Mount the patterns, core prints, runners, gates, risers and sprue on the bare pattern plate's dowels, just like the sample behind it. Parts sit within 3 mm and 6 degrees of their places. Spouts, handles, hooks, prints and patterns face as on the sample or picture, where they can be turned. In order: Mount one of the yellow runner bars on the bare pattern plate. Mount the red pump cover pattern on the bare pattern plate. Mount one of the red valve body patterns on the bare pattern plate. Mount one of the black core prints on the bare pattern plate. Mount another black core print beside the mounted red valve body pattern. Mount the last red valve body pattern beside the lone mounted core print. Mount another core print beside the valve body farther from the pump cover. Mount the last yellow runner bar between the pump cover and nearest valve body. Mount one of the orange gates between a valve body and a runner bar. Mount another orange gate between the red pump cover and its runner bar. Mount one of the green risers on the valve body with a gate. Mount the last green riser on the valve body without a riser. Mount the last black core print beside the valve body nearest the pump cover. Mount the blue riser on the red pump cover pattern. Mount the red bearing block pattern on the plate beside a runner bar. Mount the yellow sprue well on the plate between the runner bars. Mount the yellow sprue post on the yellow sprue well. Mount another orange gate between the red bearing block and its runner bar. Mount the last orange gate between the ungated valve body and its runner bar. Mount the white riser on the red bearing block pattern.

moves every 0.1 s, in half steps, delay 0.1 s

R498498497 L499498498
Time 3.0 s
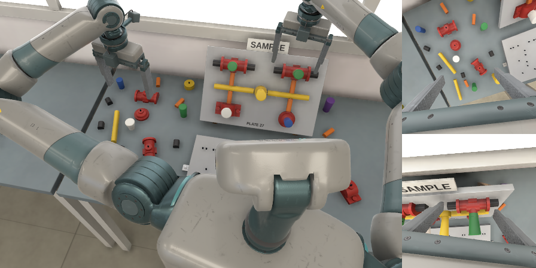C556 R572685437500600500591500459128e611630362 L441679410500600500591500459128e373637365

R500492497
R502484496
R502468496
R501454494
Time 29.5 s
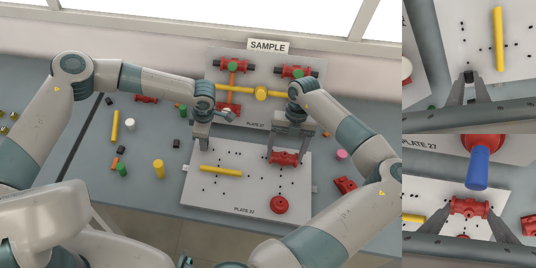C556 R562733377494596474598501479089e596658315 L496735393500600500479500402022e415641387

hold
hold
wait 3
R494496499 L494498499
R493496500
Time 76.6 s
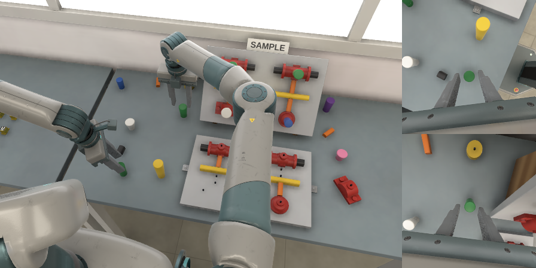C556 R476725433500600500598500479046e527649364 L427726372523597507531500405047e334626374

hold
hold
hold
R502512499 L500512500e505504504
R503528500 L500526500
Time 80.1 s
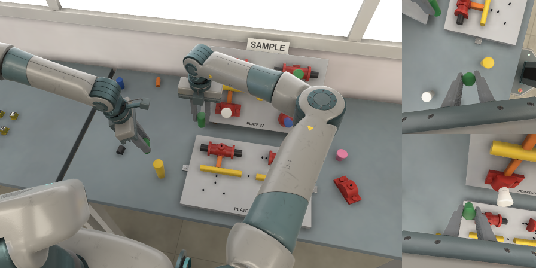C556 R499715402500600501598501480030e567640347 L455715384524597503514499401030e362618384

R617500412 L622496523502522499500
R621500419 L622498519502522499500
R627500429e594500399 L622498513502520499500
R630498440e584498399 L622498509502520499500
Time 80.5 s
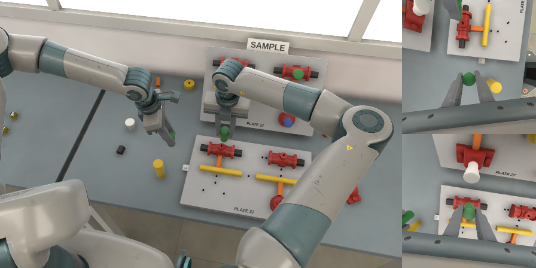C556 R518715388499600501598501480030e585640330 L475715389524597500501499400030e382620387

R633498450 L622498503502520499500
R636498458 L622498499502520499500e616526498
R636500468 L615498493502520499500e612526493
R632500476 L607498492500518497500e603528490
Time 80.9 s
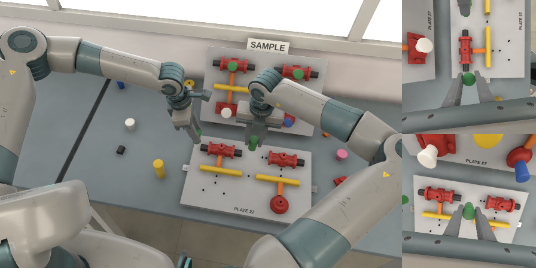C556 R542716380499600500598501480030e598641313 L496715390524597497489500401030e401624387

R614504485 L586504491500516497500e583532490
R588508491 L563512490500512497500e568530491
R555516496 L535518494
R526520498 L516520495
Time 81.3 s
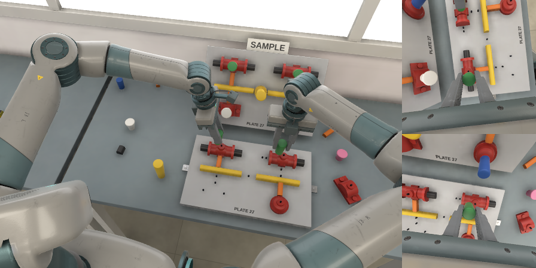C556 R561717378499600500598501480030e603642304 L511716388524597495480500402030e413628386

R509516498502500499500 L504514499
L499506498500500500500
hold
hold
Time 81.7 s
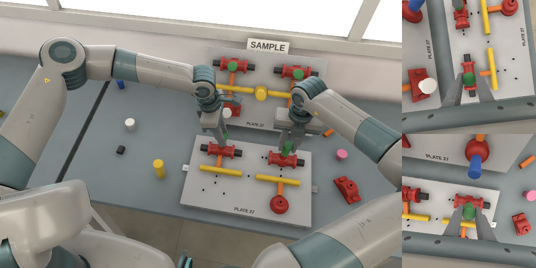C556 R563720378500600501598500480030e603643303 L513719388524597495479500402030e414630386

hold
hold
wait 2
R494498499 L494498499
R493498500
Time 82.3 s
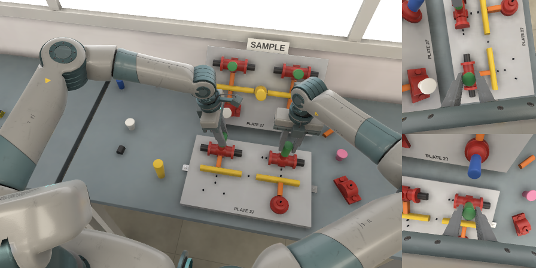C556 R563720378500600501598501480030e603643303 L512719388524597495479500402030e414630386

L493498500
R494496499
hold
hold
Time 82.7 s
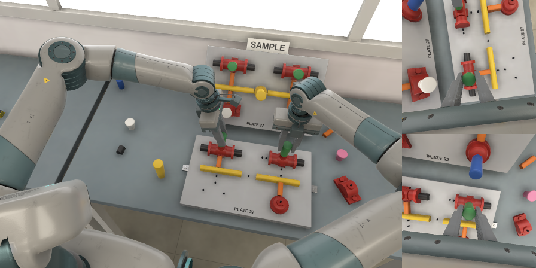C556 R562720378500600501598501480030e603643303 L512719388524597495479500402030e414630386

hold
L499498498
R498498497499500498500 L500500497
R498502497 L500506497
R498508497 L498510497
R498514497 L496516498
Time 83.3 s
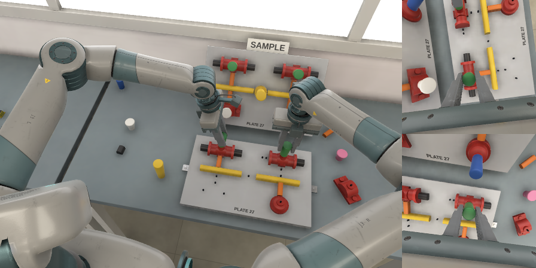C556 R562720378500600500598500480030e603643304 L512720388524597495479500402030e414631386

R498518497 L498518497
R496518498 L498518497
R496520498 L498520497
R497516500
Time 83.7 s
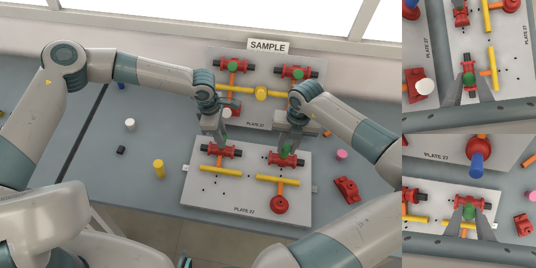C556 R562722378501600501598499479030e603644304 L512722388524597495480500402030e414632386

R499514498
R499510498 L498508497
R499504498 L498504497
L498502497
hold
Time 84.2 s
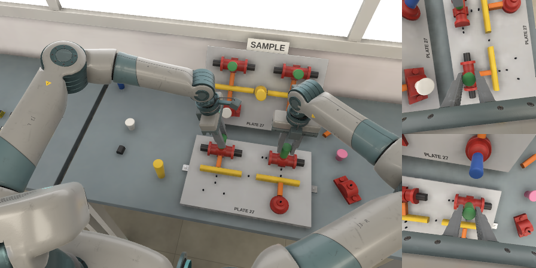C556 R562722378501600500598500479030e603644304 L512722388524597495479500402030e414632386

hold
R497504500500500500510 L498502497500500500510
R497504500500500500508 L498502497500500500508
hold
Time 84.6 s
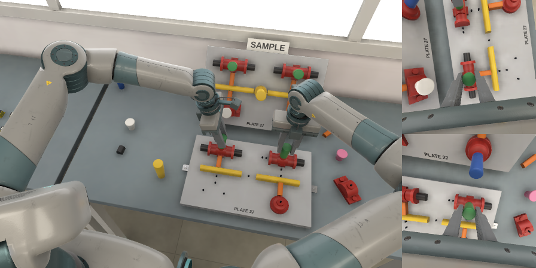C556 R562723378500600500598500479039e602644304 L512722388524597495480500402030e414632386

R498496497
hold
hold
R499488498 L496490498
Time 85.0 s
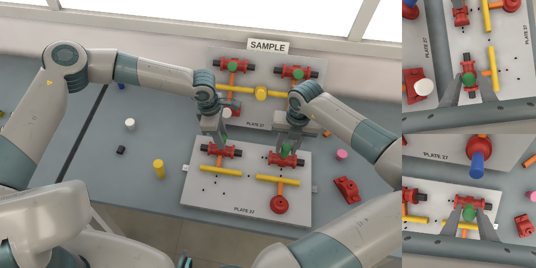C556 R562723378500600500598500479038e603644304 L512723388524597495480500402038e414632386

R497474500 L497478500
R497456500 L497460500
R496440498 L499444498e499472496
R488440497 L493442500e495470496
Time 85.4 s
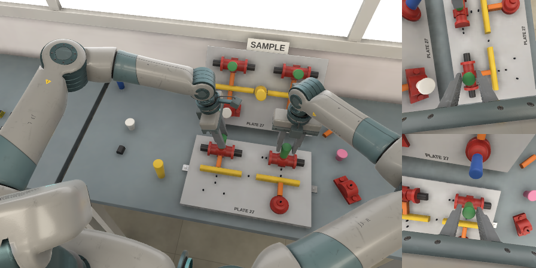C556 R562718378500600500598500479038e603642303 L512719388524597495480500402038e413629386

R470454500 L486450508500498497500e487474500
R442472503 L470468523500496497500
R410488510500502500500 L448482541498492494500
R384494515e463492570 L429492559497490492500
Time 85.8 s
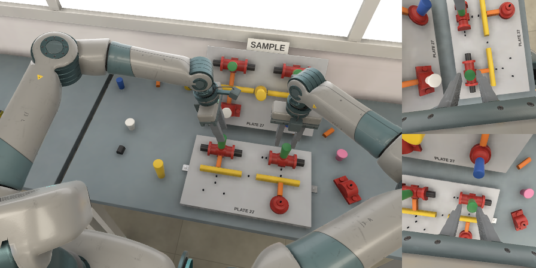C556 R557711378500600500598500479038e601640308 L510711391525597496481501402038e408626386

R366498515500504500500e451488584 L414496572498488491500
R358496514 L406498578500486490500
R357498513500504500500 L403498581500484490500e397518510
R357498513 L401498582499484488500e399518506
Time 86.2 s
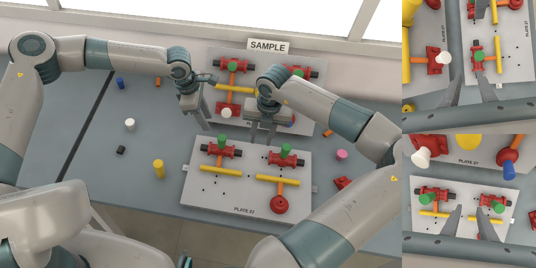C556 R535711381501600500597499478038e592638322 L496711403531595497488500401038e391628389

R357498513 L401498582499486488500
R358498514500502500500 L401500582499486488505
R356498515500504500500 L400498583500486490500
R356498515 L400498583500484490500e417526493
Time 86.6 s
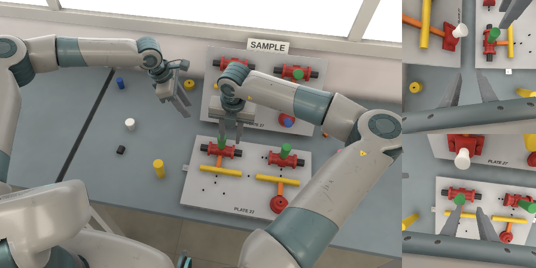C556 R511711384501600500597499476038e578637338 L479711417537593499497500400043e373631388

R355498514501504502500 L401498582500484490500e422522489
R357498513e395498577 L401498582502484489500
R357500513501502502500e385500574 L403498583502486489500
R358500514501502502500e385500567 L403498583502486489500
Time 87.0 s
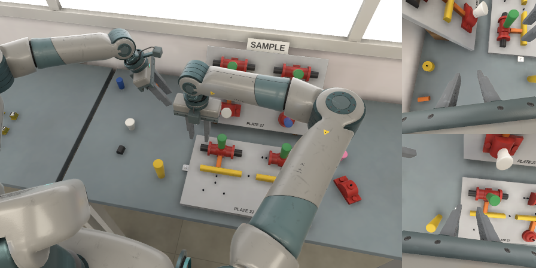C556 R487711387501600500597499474038e560636351 L462711431543590502506500400043e359635386

R358500514501504502500e378502561 L403498583502486489500
R358498514e374502555 L403498583503484490500
R360498513 L403496583503484490500
R360498513501502502500 L404496582503484490500
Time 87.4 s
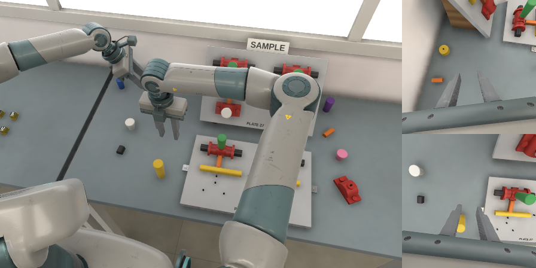C556 R462711389501600500596499472038e538636361 L445711446548587507514500401043e350639383

R360502513501504502500 L403498583503484490500
R362512513 L404500582503484490500e484528495
R367530513501504502500 L404504582503484490500
R378550511 L411512577503486490500
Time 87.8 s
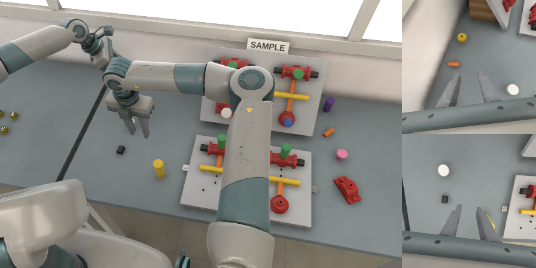C556 R438713392501600500596499471038e516639366 L429711460553584512523500403043e345644382

R397570510501502502500 L422530569504488492500
R428582507 L440550550504490495500
R458588504 L462562533502492496500
R483578500 L480560517e521542504
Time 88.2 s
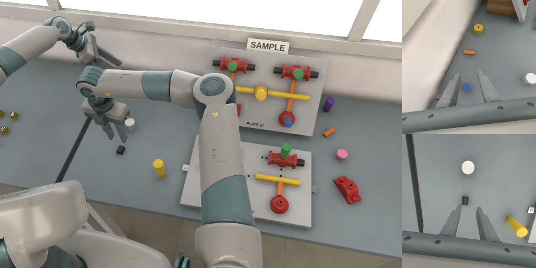C556 R421725394501600499595499469038e501647367 L415717472556581517529500404043e345652382

R496562498 L492552506e520532503
R500538497 L499534498
R500520497 L500518497
R502506499
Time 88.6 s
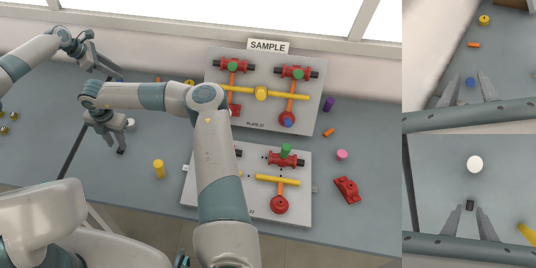C556 R420735394500600500595500469038e499652367 L414726473556581518531499405043e347656382

hold
L502498496
hold
hold
hold
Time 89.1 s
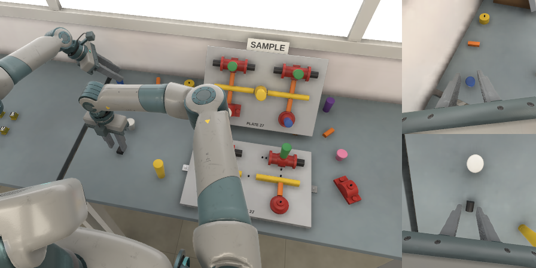C556 R420735394500600500595500469038e499652367 L413726473556581518531500405043e347656382

R503498498 L504496495
R505498496 L506496495
R506498495
hold
hold
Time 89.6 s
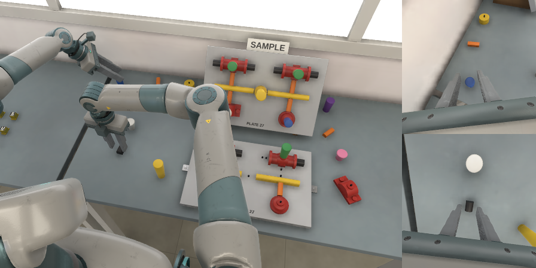C556 R421735394500600500595500469038e500652367 L414726473556581518531500405043e347656382

L502496496
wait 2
R502504499
R500512500500498500500
R500522500
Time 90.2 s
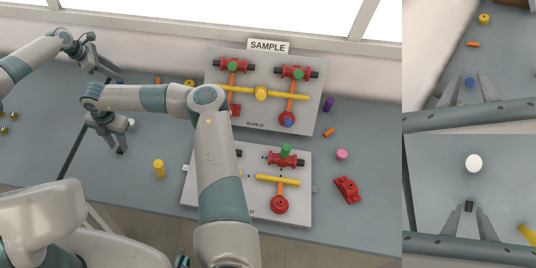C556 R421736394500600500595500470038e500653367 L414726473556581518531500405043e347656382

R500528500
R502528499
R503524498
R503514498
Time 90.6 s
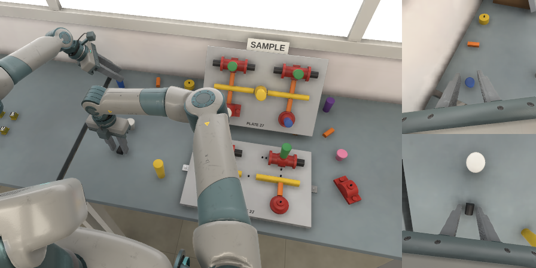C556 R420741394500600500595500470038e499656366 L414726473556581518531500405043e347656382

hold
hold
R500500497501500502462
hold
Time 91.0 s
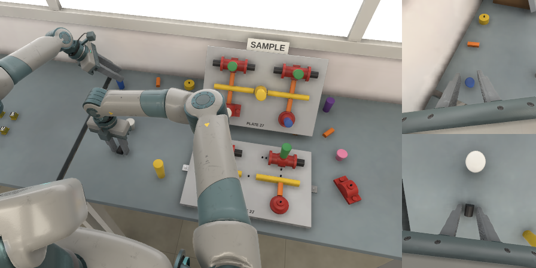C556 R420742394500600500595500470033e499656366 L414726473556581518531500405043e347656382

hold
hold
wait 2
R503486498
R506472498500502500500
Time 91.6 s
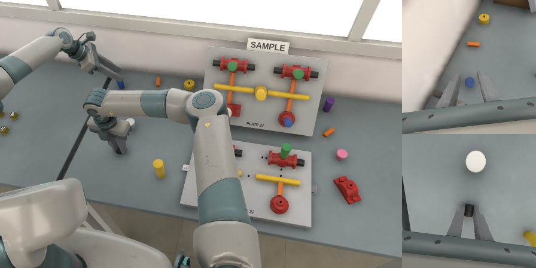C556 R420742394500600500595500470022e499656366 L414726473556581518531500405043e347656382

R522450496500508500500
R542432493500514500500
R571418491500522500500
R593410487500530500500
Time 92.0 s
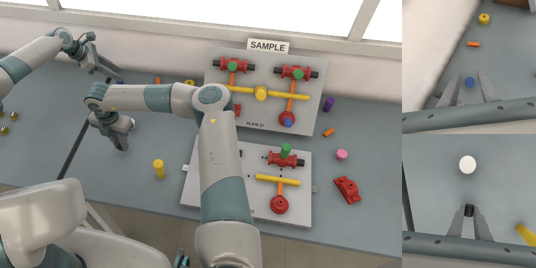C556 R426732394500600501593501464022e506650367 L414726473556581518531500405043e347656382

R609410485498536501500
R618414484498540501500
R622420483497540500500
R627428482499542498500
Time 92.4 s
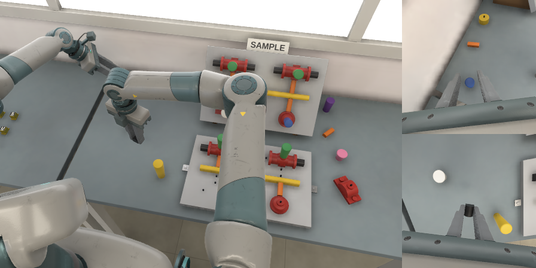C556 R445718392499600501583501444022e526641365 L414726473556581518531500405043e347656382

R631442481499544498500e615458463
R637460482499546498500e618468457
R641476481497548500500
R644488482499548498500
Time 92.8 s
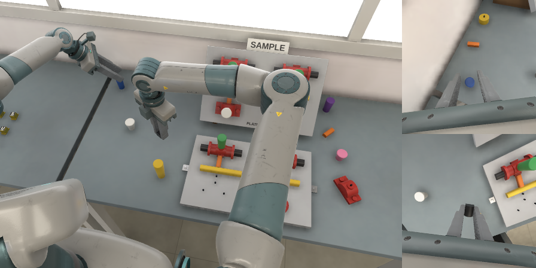C556 R468710389500600501565501424022e547634358 L414726473556581518531500405043e347656382

R646496481499548498500
R646498481500548500500
R646498481500548500500
R644498482500548500500e604502422
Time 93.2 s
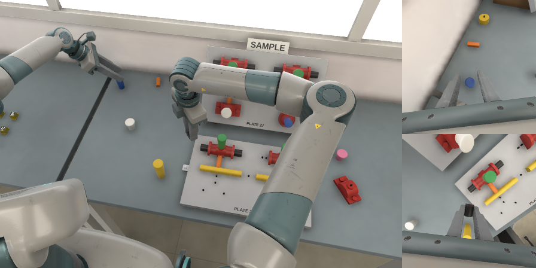C556 R492709387499600501541501409022e567634346 L414726473556581518531500405043e347656382

R644500482499548498500e594498419
R644500482499548498500
R644504482499548498500
R642506483500548500500
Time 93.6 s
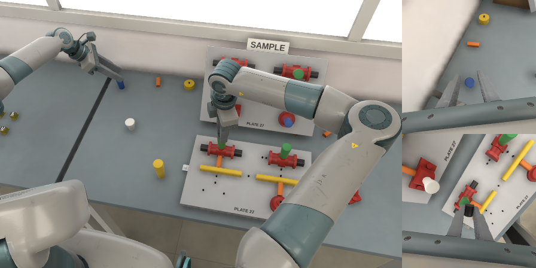C556 R517710384500600500514500401022e584635331 L414726473556581518531500405043e347656382

R638524481500546500500
R631546481500544500500e559524423
R614568485499538498500e542534443
R592582489499530498500e530538457
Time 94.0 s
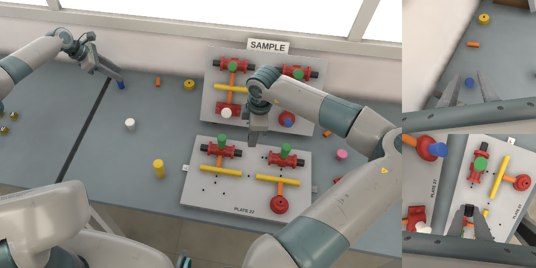C556 R539716382499600500488500401022e595639318 L414726473556581518531500405043e347656382

R560588493500520497500
R531586494
R512568496502504499500
R503552498
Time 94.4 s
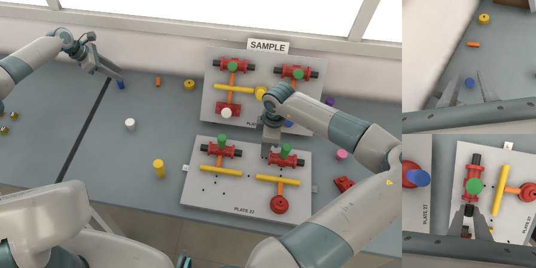C556 R547731381500600500479500402022e597645314 L414726473556581518531500405043e347656382

R499528498
hold
hold
hold
